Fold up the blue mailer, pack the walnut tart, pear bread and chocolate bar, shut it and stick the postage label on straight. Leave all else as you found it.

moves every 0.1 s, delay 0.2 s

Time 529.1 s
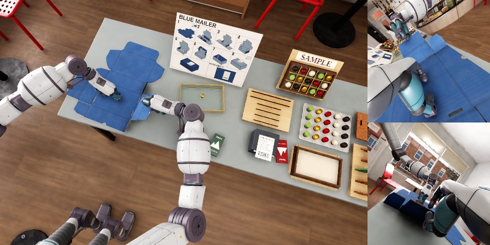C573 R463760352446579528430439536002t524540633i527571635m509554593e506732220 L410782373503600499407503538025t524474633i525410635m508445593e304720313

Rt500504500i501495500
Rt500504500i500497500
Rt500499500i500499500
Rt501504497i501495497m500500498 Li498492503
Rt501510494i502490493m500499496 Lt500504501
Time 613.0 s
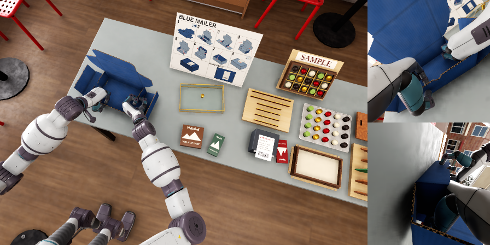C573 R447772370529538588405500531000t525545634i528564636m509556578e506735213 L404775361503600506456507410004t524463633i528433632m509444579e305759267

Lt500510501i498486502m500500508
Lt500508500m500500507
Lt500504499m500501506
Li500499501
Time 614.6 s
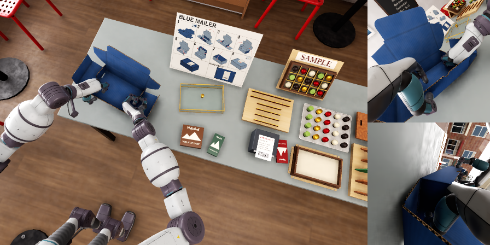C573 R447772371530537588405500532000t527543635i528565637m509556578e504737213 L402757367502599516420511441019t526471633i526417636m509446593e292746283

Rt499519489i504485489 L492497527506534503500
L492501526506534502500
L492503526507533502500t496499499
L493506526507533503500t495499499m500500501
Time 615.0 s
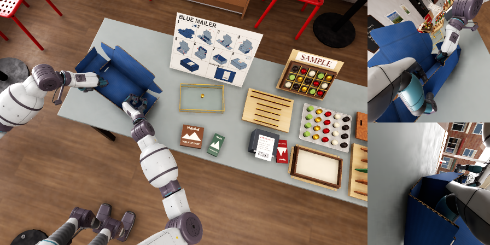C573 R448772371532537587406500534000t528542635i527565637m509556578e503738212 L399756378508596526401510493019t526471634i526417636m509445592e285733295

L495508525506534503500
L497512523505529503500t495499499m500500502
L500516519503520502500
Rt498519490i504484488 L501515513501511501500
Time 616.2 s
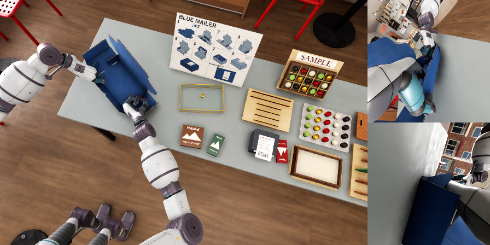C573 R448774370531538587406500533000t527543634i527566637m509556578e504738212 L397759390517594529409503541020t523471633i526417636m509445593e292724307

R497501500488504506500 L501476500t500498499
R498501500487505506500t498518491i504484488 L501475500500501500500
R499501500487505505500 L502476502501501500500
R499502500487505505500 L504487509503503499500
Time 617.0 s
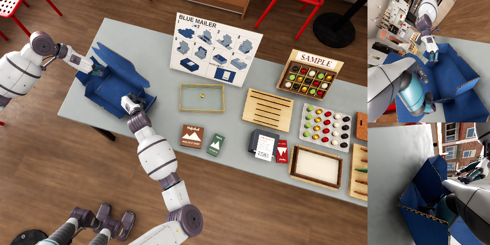C573 R447774370533569564412498547000t523547633i528565636m509556578e504734222 L400748398523590536413502549018t524469633i526417636m509445593e295719312

R502503501487506506500 L507508522508507497500t501499500
R502503501487506506500 L507506523508508496500t501498500
R502503501488505505500 L508506521508507497500t500497500
R502503500491504503500 L504505514506504498500t500498500
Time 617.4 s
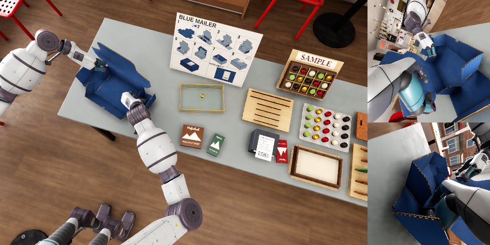C573 R447774370531580551415498553000t523547633i528565636m509556578e503732228 L403750406531585542418501558017t524469633i526417636m509445593e302718314

hold
L500500500
hold
hold
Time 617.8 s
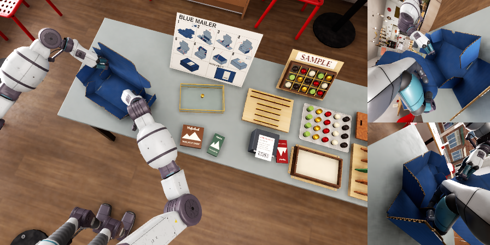C573 R447775369530585544417500556000t523547633i528565636m509556578e502731230 L405751410535582546420500561015t524467633i526417636m509445593e304718314

hold
L499514498500495499500
L498527495499491498500
R501503500 L497535492499489497500
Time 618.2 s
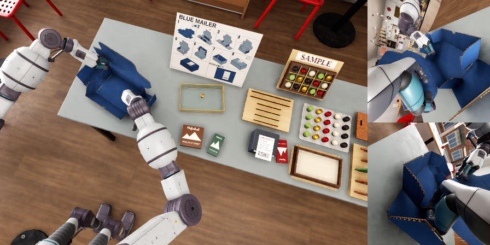C573 R447775370530585544417500556000t523547633i528565636m509556578e502731230 L405752410534582547419500558015t524467633i526417636m509445593e303719313

L498531494500489497500
L499530496500493498500
L500528498
L500526500
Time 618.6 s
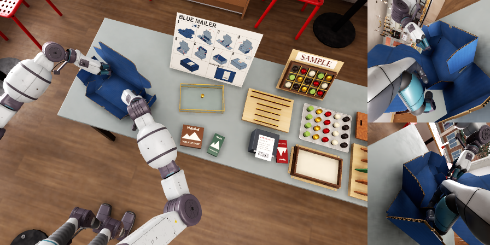C573 R447775370530585544417500556000t523547633i528565636m509556578e502731230 L404767407530581550412504546015t524467633i526417636m509445593e300728306

Ri504484488 L500526500
L500517499
hold
hold
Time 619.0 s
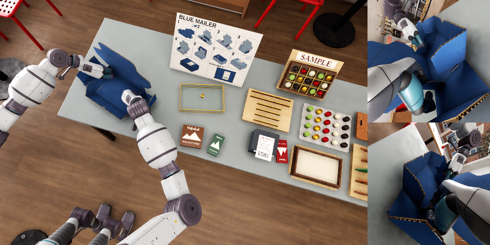C573 R447775369530585544417500556000t523547633i528565636m509556578e502731230 L404772407531581550412505546015t524467633i526417636m509446589e302730304

L499512500500500501500m499499505
Lt500499500i500502500m500500505
Lt500496500i500505500
Lt500496500i500505500m500500504
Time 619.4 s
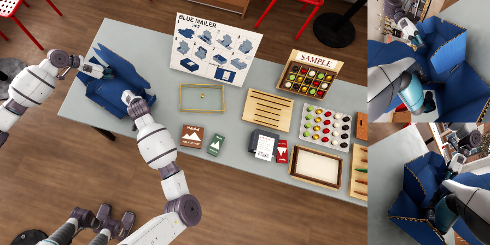C573 R447775369530585544417500556000t523547633i528565636m509556578e502731230 L404772407530581550411504546015t524467633i526417636m508446589e302730305

Lt500496500i501505500
Li501505500
Li501505500
Lt500498500i500505500
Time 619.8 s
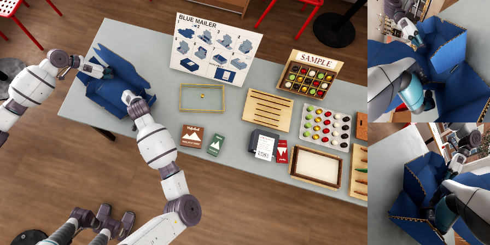C573 R447775369530585544417500556000t523547633i528565636m509556578e502731230 L404772407530581550411504546006t524462633i527424636m508446589e302730305

Lt500497500i500505500
Lt500496500i501505500
Lt500496500i501505500
Lt500496500i500501499
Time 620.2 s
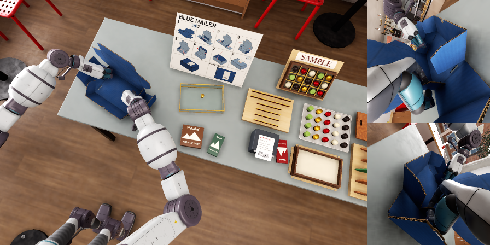C573 R447775369530585544417500556000t523547633i528565636m509556578e502731230 L404772407530581550411504546002t524459633i527429636m508446589e302730305

Lt500496500
Lt500496500
Rt502513494 Lt500496500
Lt500496500
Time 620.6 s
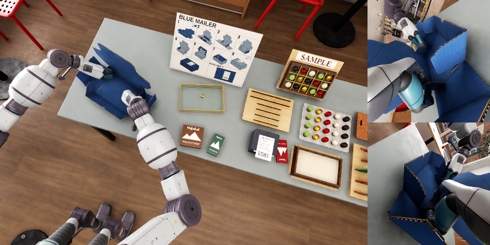C573 R447775369530585544417500556000t523547633i528565636m509556578e502731230 L404772407530581550411504546000t524454633i527429636m508446588e302730305

Lt500496500
Lt500500499
Lt500496497i501506497m500500503
Lt501490494i502511494m500500499
Lt502486492i503515491m500500497
Li503514492m500500497
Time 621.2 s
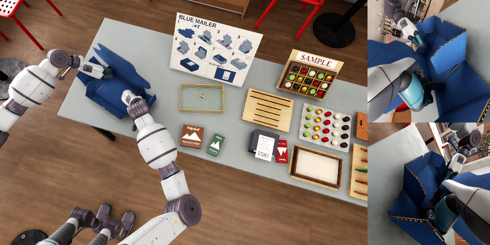C573 R447775369530585544417500556000t523547633i528565636m509556578e502731230 L404772407530581550412504546000t524451633i527429635m508446588e302730305

Lm500500497
Lm500500497
Lm500500497
Lm500500497
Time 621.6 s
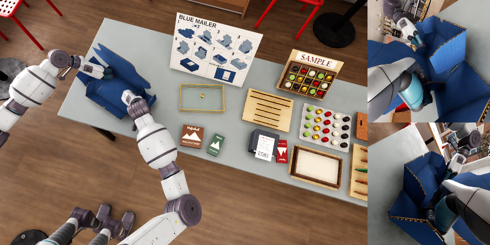C573 R447775369530585544417500556000t523547633i528565636m509556578e502731230 L404773407530581550412504547000t523451632i528430635m508445583e302730305

L497508500t504488494m500500497
R501501499499497500500 L495506493501496500500
R501501497498494501500 L492504485501493499500
R501502496498493501500 L490503481501491499500
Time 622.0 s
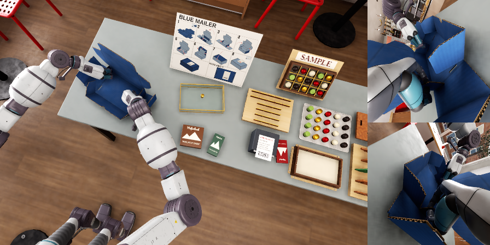C573 R447775369529585544417500556000t523547633i528565636m509556578e503731230 L404773407530581550412504546000t522450631i529430635m508444580e301731303

R500502496497492501500 L489503481502491498500
R499502496497492501500 L489503482502492498500
R500502496497492501500 L490503482502492498500
R500502496497492501500 L491503481502492499500
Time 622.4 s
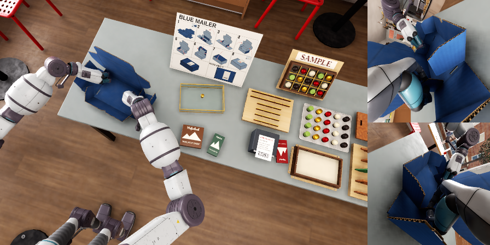C573 R447775368523586545411500546000t523547633i528565636m509556578e506727231 L400773399526579555407506535000t523449631i529430635m508445579e291736295

R500502496497491501500 L491503480502492499500
R499502496497491501500 L491503481502492498500
R498502496498492500500 L491503482501492498500
L494503488501495499500
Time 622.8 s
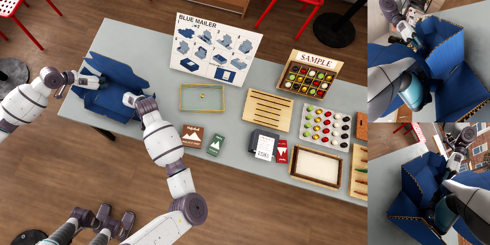C573 R446775366516588545406500533000t524547633i528565636m509556578e508724232 L396773391521577560403508523000t523449631i529431635m508444579e284740286

Lt505490495i502513492m500500499
hold
R500502501499500500500
Lt503489495i496513492
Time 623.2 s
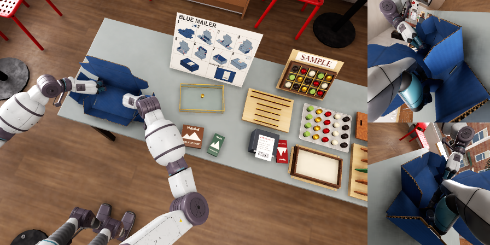C573 R446775366514588546405500530000t524547633i528565636m509556578e508724232 L395773388520577561402509519000t525449631i535432635m508444579e281742283

R500502500499500500500
Rt502510496i503487491
Rt501503499i501495497
Rt500499500i500501500 L499503502
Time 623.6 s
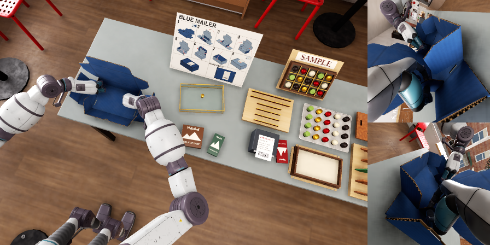C573 R446775366514588545404500530000t524547633i528565636m509556578e508724232 L395773387520577561402510519000t523449631i529432635m508444578e281742282

hold
Rt500499500i500501500
R500501501t500499500i500501500
Rt500497500i500503500
Rt500493499i499509499m500499504
Rt500490500i498513499m500498508
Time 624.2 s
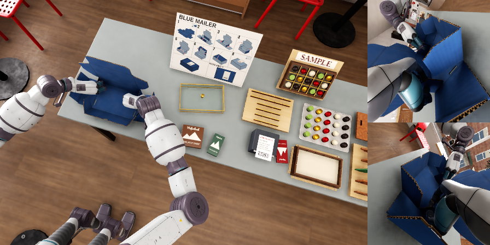C573 R446775366514588545405500530000t524544634i528568636m509556578e508724232 L395773388520577561402509519000t523450631i528431635m508444578e281742282

Rt500489502i498513500m500499511
Rt501490502i499510500m500499509 Lt507488495
Rt500494500m500500503
Rt501498499m499501504
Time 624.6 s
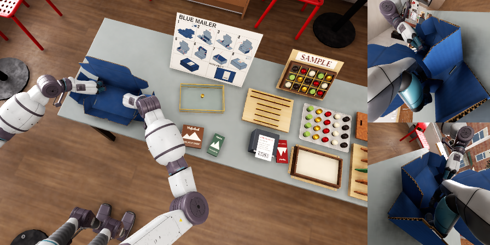C573 R446775366514588545404500530015t524532635i526582636m509554587e508724232 L395773388520577561402509519000t523450631i528431635m508444578e281742283

Rt500501499m499501505 L499503501500500501500
hold
Rm500501506
R500501501m500502507
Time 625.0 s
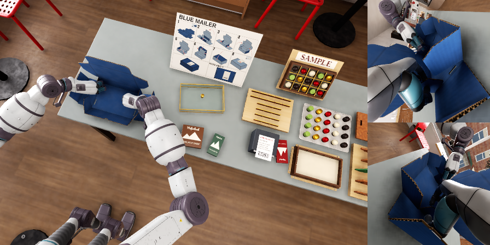C573 R446775365514588545404500530018t524531634i526585635m508554590e508724232 L395773388519577561402509519000t523450631i528431635m508444578e281742283

R500489501m500502507 L500503501
R501475500
R501465498499502501500m500500501
R501465494498504502500m500499497
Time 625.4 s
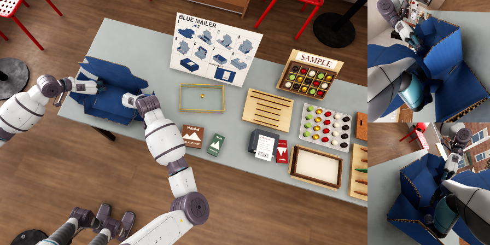C573 R446767365514588545405500530018t524531634i526585635m508555597e510722233 L395773388519577561402509519000t523450631i528431635m508444578e281742283

R501474484495509505500m500499496
R500484474493514507500
R500495467493516508500
R500501464493517509500
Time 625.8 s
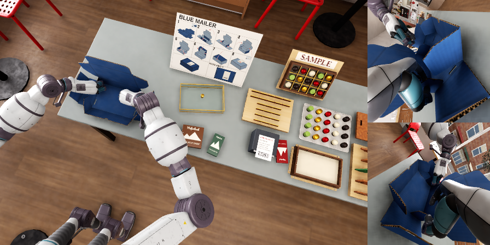C573 R446758359513591538409496541018t524531634i526585635m508554593e514719229 L395773388519577561402509520000t523450631i528431635m508444578e281742283

R501503464493517509500
R500503466493515508500
R500503479495510505500
hold
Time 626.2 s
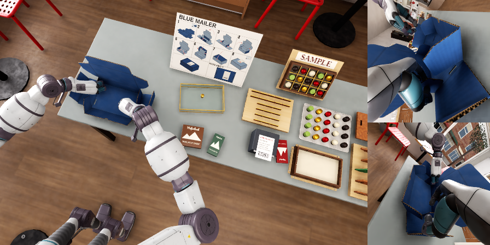C573 R446759342508596526424490564018t524531634i526585635m508554593e517722216 L395773388519577561402509520000t523450632i528432635m508444578e281742283

R500501501
hold
hold
hold
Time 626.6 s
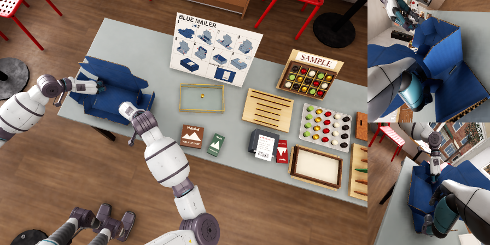C573 R446759341508597524425490565018t524531634i526585635m508554593e517723214 L395773388519577561402509519000t523450632i528431635m508444578e281742283

R500500499
R500499499
R500500499
hold
hold
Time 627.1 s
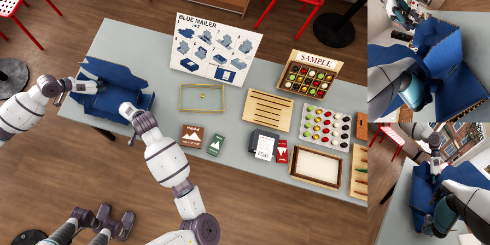C573 R446759341508597524425490565018t524531634i526585635m508554593e517722214 L395773388519577561402509519000t524450632i528432635m508444578e281742283

hold
R501511503500499500500
R502522505
R501527504500499501500
R500524502 Lt507488495
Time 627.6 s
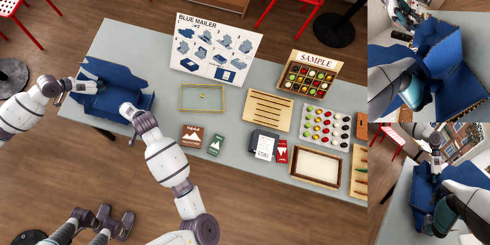C573 R446765342508597524424490564018t524531634i526585635m508554593e517724214 L395773388519577561402509519000t524450632i528432635m508444578e281742283

R500515500
hold
hold
hold
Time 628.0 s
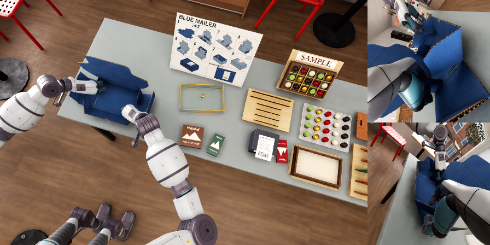C573 R446769342507597525424489564018t524531634i526585635m508554593e515725213 L395773388519577561402509519000t524450632i528432635m508444578e281742283

Rt500502500i500498500
Rt500505500i500495500
hold
Ri500495500
Ri501495500
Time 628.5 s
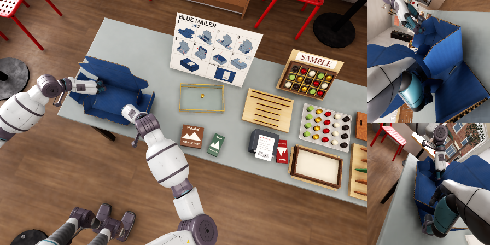C573 R446769342507597525424489564012t524535634i526580635m508554593e515725212 L395773388519577561402509519000t524450632i528432635m508444578e281742283

Rt500501500i501495500
Rt500502500i501495500
Rt500503500i500495500
Rt500503500i500495500
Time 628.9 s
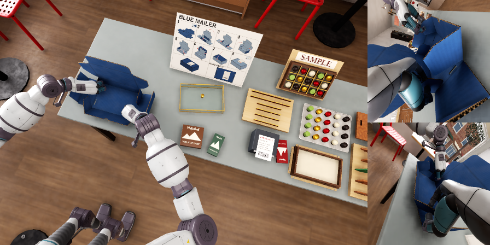C573 R446769342507597525424489564007t524537634i527575635m508554593e515725212 L395773388519577561402509519000t524450632i528432635m508444578e281742283

Rt500504500i500495500
Rt500504500i501495500
Rt500505500i501495500
Rt500505500i501495500
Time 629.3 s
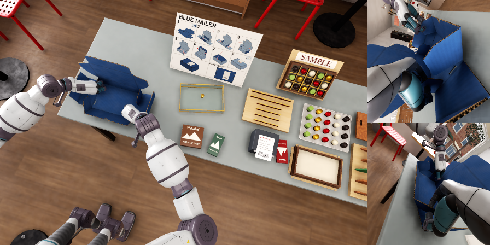C573 R446769342507597525424489564000t524542634i527569636m508554593e515725212 L395773388519577561402509519000t524450632i528432635m508444578e281742283

Rt500505500
Rt500502498i500497498
Rt501508495i501492495m500500497
Rt502513492i503487491m500499496
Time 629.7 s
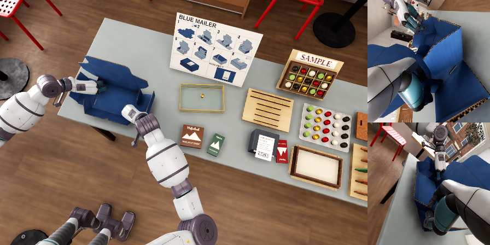C573 R446769342507597525424489564000t524544634i528567637m508554593e515725212 L395773388519577561402509519000t524450632i528432635m508444578e281742283

Rt502514492i503486491
Rt502515493i503485491m500500496
Rm500500496
Rm500500496
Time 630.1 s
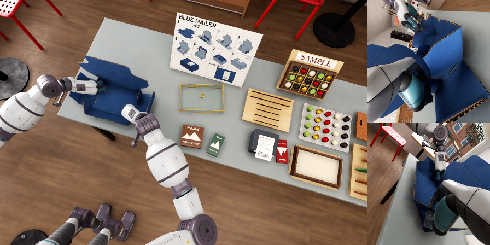C573 R446769342507597525424489564000t524545633i528567636m508554589e515726212 L395773388519577561402509519000t525450632i528432635m508444578e281742283

Rm500500496
hold
R500501500499499499500m501500496
R496500504498495498500
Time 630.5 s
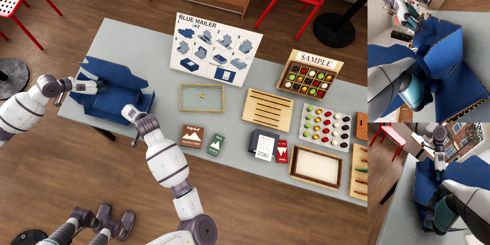C573 R446769342507597525424488564000t525546633i528567636m508554583e515726212 L395773388519577561402509520000t525450632i528432635m508444578e281742283

R492499509496492498500i503484490m500501497
R490500513495490498500
R490502515495489498500
R493504516496490498500m500501498
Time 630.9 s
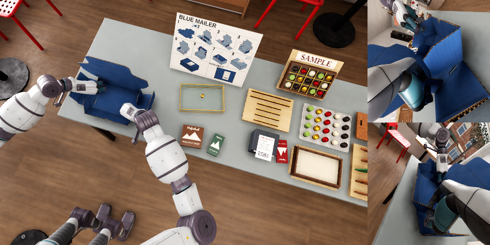C573 R443769345506597522418492557000t524546633i528566636m509555580e514724219 L395773388519577561402509519000t525450632i528432635m508444578e281742283

R496506516496490499500
R500508516496490499500
R502509515496490499500
R503510514496490498500 L500503500503498498500
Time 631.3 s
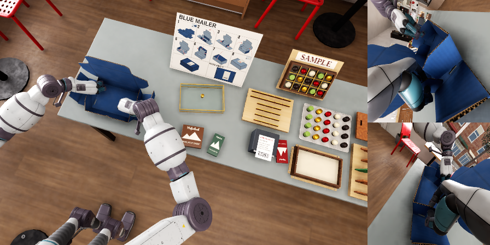C573 R441770351504598517409496542000t522547632i528565635m509556578e510723230 L395773388519577561402509519000t525450632i528432635m508444578e281742283

R503510512496491498500 L499503500505497496500
R503510509498494499500 L499503500506496495500
R503509507 L499503500507496495500
R503509505 L500503500508496494500
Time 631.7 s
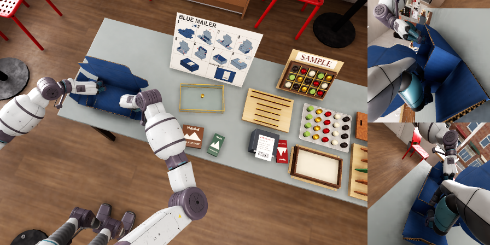C573 R441773355503599514405499532000t523547632i528565635m509556578e507722238 L395773388520573566402513516000t525450632i528432635m508444578e280744279

R501508504 L500503500508497494500
R501506502 L499503500507496495500
L499504500507496495500
hold
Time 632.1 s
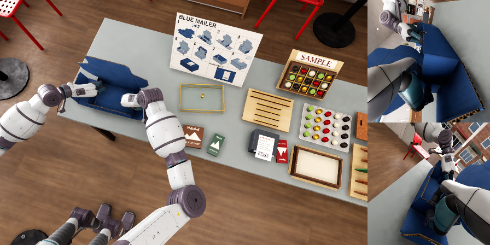C573 R442775357503599514405499531000t523547632i528565635m509556578e506722239 L395773388522563574403520512000t526450632i528432635m508444578e280748272

hold
hold
hold
L498504501504499498500
L497504501506498496500
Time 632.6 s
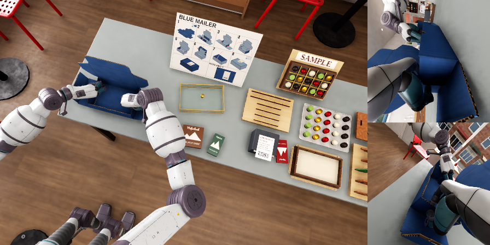C573 R442775357503599514405499531000t523547632i528565635m509556578e506722239 L395773388523561576403521512000t526450633i528431635m508444578e280749270

L497504501507497496500t504489495i502514490
L497505502508497496500
L497505502508498497500
L497506501507499498500
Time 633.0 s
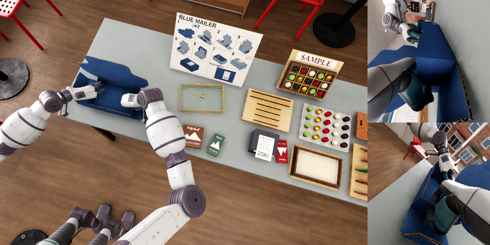C573 R442775357503599514405499532000t523547632i528565635m509556578e506722239 L394772388523554581404525511000t527450633i529431636m508444578e279751266

L498506501507500498500
Rt504513494 L498507502506500498500
hold
L498507502503500499500
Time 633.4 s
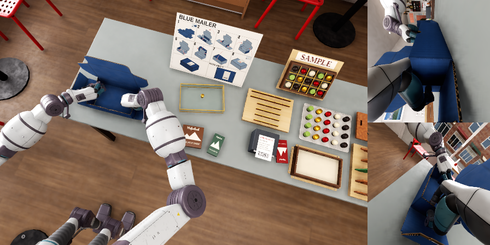C573 R442775357503599514405499532000t523547632i528565635m509556578e506722239 L394772388524547585404527512000t528450633i529431636m508443578e277750265

hold
hold
hold
hold
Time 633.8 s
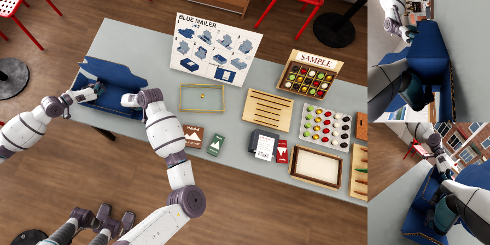C573 R442775356503599514405499532000t523547632i528565635m509556578e506722239 L394772388525546586405527513000t528450633i529431636m508444578e277750266

hold
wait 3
L499506502503500499500
L499506502505500499500
hold
